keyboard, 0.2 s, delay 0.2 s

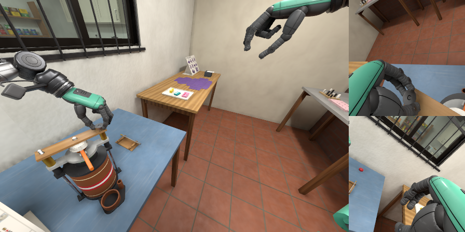R 235 20 383, -28 94 20, -75 -35 56, 30, tips 15 24 124, 24 69 126, 6 69 125, -10 40 66, -22 39 59. L -259 273 326, -1 100 1, -97 -1 -25, 19, tips 20 -29 124, 24 -63 125, 6 -63 125, -10 -43 56, -22 -42 51. Base. Head -19 27. Camera 568, 2 56 83, 100 -4 0

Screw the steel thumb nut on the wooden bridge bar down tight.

L> s1 e7 x15
